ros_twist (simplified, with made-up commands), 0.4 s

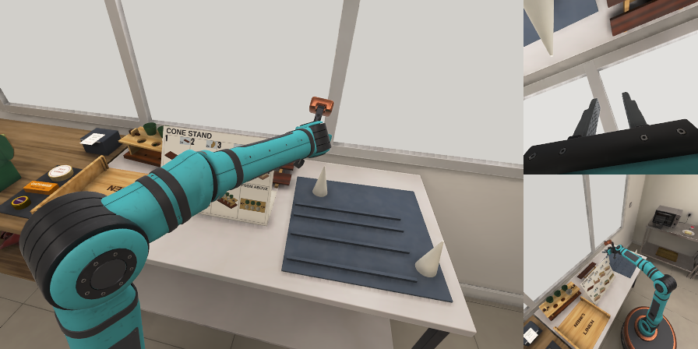R 827 -292 228, 88 5 -47, 2 99 13, 39. Camera -16 -319 700, 77 18 -61, 24 -97 1

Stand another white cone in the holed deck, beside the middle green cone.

twist: {linear: {x: -0.108, y: -0.080, z: -0.158}, angular: {x: -0.20, y: -0.37, z: 0.02}}
gripper: {position: 0.038}
